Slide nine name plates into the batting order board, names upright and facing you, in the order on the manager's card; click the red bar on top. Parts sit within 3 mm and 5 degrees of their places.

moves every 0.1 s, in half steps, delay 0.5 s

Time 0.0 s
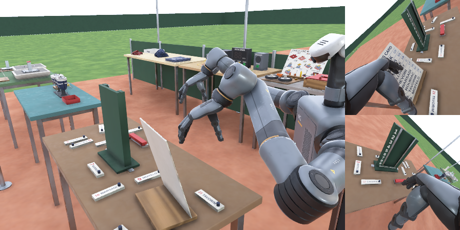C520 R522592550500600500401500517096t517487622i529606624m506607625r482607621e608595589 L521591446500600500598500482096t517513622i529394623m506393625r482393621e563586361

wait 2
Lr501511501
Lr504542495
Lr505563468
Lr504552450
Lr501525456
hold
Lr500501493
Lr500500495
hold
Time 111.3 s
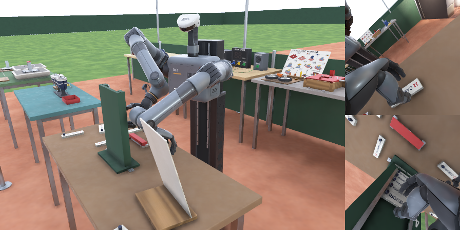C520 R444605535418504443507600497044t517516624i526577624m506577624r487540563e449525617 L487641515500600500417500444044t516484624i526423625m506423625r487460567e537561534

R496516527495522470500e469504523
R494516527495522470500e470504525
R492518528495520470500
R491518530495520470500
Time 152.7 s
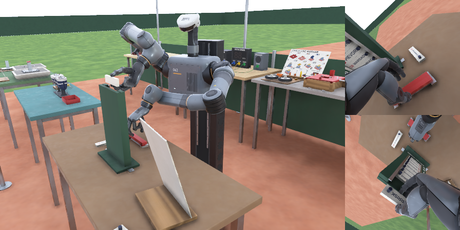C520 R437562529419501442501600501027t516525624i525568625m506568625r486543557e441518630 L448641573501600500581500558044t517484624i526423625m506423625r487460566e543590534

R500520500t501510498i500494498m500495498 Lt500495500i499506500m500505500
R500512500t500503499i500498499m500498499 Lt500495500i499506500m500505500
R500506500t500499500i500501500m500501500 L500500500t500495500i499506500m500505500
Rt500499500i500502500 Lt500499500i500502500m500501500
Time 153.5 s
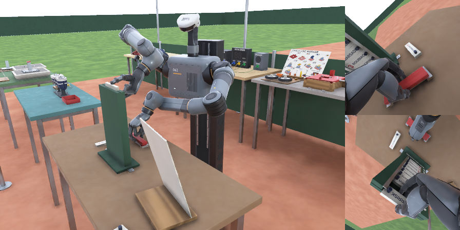C520 R437570529418502442501600501029t516523624i525568625m506568624r486543557e440521627 L448648573500600500582500557027t517476624i525432625m506432625r487460566e544593535

Rm500503500 Lt502486497i499508498m500507498r500500497
Lr500500497
Lr500500497
R500502502
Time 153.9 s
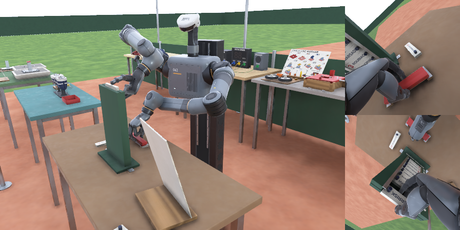C520 R437570529418502442501600501033t516522624i526571625m506571625r486543557e440521627 L448648573500600500582500557026t517475624i525433625m506432625r487460565e544593535

R505506503 Lr500499497
R507510505
R509512507
R514512510 L500500500r500499498
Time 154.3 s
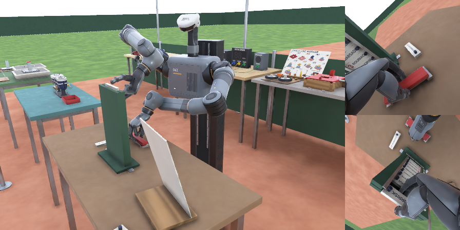C520 R437570529418502442501600501038t516520624i526573625m506573624r486543557e440521627 L448648573500600500582500557025t517475624i525433625m506433625r487460561e544593535

R516508511
R516502513500498500500m500499500
R512496520504496499500t501501500m500498500r500498504 L500500500
R501488532508492497500r500498506e486484535
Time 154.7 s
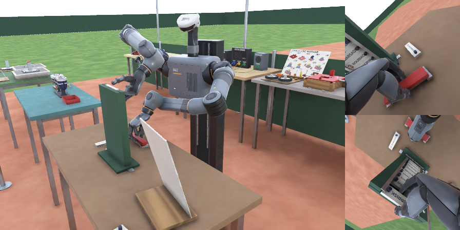C520 R438571530418502442501600501038t516520624i526573625m506574624r486543557e441521627 L448648573500600500582500557025t517475624i525433625m506433625r487459558e544593535

R487484553511484494500i500499500r500498507e466482564
R469480570513478494500r500500506 L500494500500500498500
R450482579515476493500r500500504 L500478500501502494500
R434488578513472494500 L500454498503504491500
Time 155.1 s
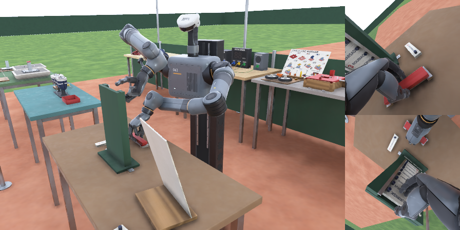C520 R441573533419502441501600502038t516520624i526573625m506574625r486543557e441521627 L448648573500600500582500557025t517475624i525433625m506433625r487458557e544593535

R425494571508470497500r500500501 L503428491504506487500e494452489
R419502562502468498500r500500501 L508410487506506485500e498440486
R417510550498466498500 L509400482506506485500
R417514540494466499500 L508396476506506485500
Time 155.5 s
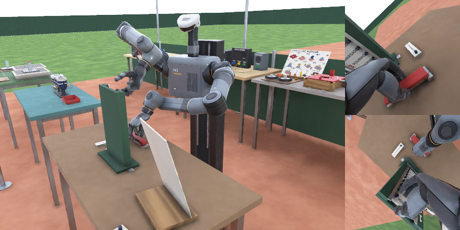C520 R437569545428510431504599510036t517520624i526573625m506573625r487540565e433518641 L448647573502600500582499557025t517475624i525433625m506433625r487458557e544593535

R420518530490468500500 L506398473504506487500
R423520525488470498500 L503398469502506489500
R431518522488476498500 L502398465502504489500
R444512519488482500500 L500400464503502491500
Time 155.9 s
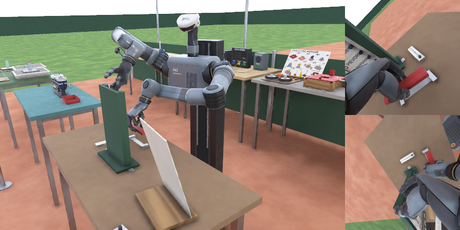C520 R421568559447514417502599515036t517520624i526572625m506573625r487541566e420524669 L450630571511599504584489554025t517475624i525433625m506433625r487458557e543584533

R460508517492486499500 L495402460e496450503
R478504512496492499500 L491404457502500498500e495450505
R491500506 L488404453e491454508
L486408450e488458510
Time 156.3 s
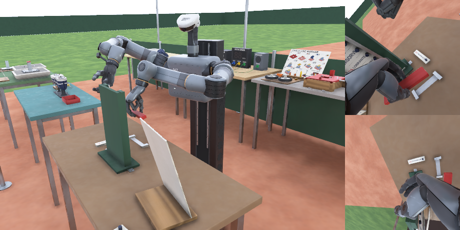C520 R404572565467507406501600507036t517520624i526572625m506573625r487541567e417538691 L451607565520598506585480549025t517475624i525433625m506433625r487458557e543573531

L479412449498498502500e484460513
L475414445497496507500e480460515
L470420442495496509500
L463426437494494513500
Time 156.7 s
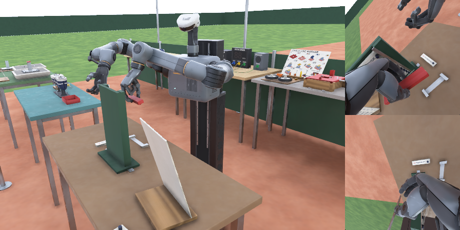C520 R396573568475502403501600502036t517520624i526572625m506573625r487541567e418543699 L450586556523597507584476549025t517475624i525433625m506433625r487458557e542562532

L456438432493492517500
L457456436493490519500
L465480449493490519500
L476502465493492517500
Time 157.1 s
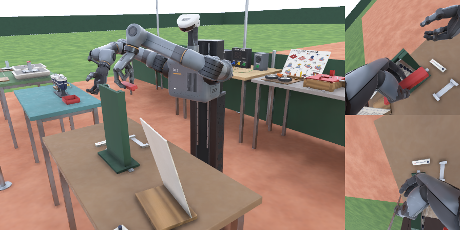C520 R396573568475502403501600502036t517520624i526572625m506573625r487541567e418543699 L445566545520598507584479550025t517475624i525433625m506433625r487458557e539553535

L487516482494494513500
L495518493
hold
hold
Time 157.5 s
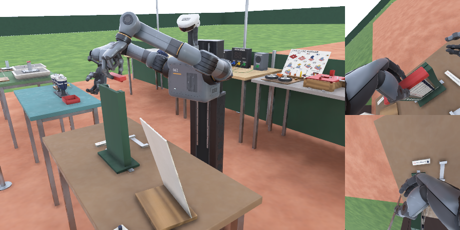C520 R396573568475502403501600502036t517520624i526572625m506573625r487541567e418543699 L436554531508600503582492556025t517475624i525433625m506433625r487458557e533547538

L500500502
hold
hold
hold
